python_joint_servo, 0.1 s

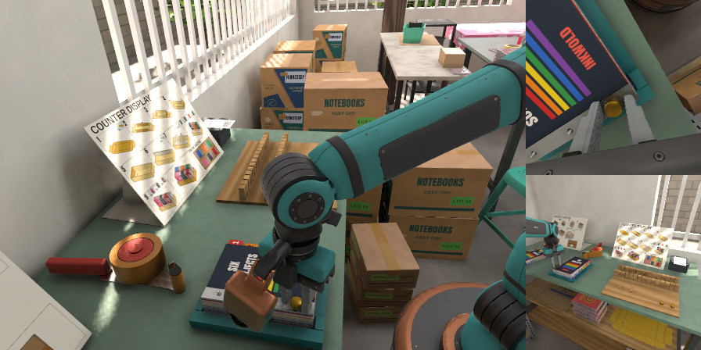R joints -9 -4 111 0 72 -41, 600 83 888, 0 0 -100, -77 64 0, 28. Base. Camera 669 472 1369, -5 -86 -51, -99 9 -5
arm.servo_j([-0.153, -0.064, 1.943, -0.003, 1.262, -0.722])
arm.gripper.move(0.028)
base.move(0.000, 0.000, 0.000)

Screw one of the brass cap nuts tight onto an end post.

arm.servo_j([-0.152, -0.064, 1.943, -0.004, 1.261, -1.360])
